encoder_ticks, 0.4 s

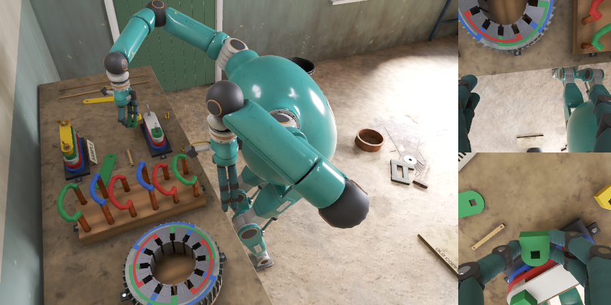R joints 133 65 -99 104 -71 77 -3, 505 -148 100, 0 1 -100, -41 -91 -1, 28, tips 0 -23 145, 12 23 147, -12 23 146. L joints 127 121 -56 130 -47 113 -41, 269 357 271, 0 0 -100, 0 -100 0, 126, tips 0 75 145, 12 -74 147, -12 -74 147. Torso joints 371. Base. Camera 391 832 846, -20 -69 -70, -97 25 3
3565,2791,925,3235,1240,2924,2009,28,0,-23,145,12,23,147,-12,23,146,3498,3423,1414,3529,1511,3339,1584,126,0,75,145,12,-74,147,-12,-74,147,371,0,0,2048

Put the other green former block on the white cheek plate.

3550,2831,984,3256,1241,2978,1556,13,0,-7,139,12,10,143,-12,10,142,3498,3423,1413,3530,1511,3338,1584,126,0,75,145,12,-74,147,-12,-74,147,372,0,0,2048
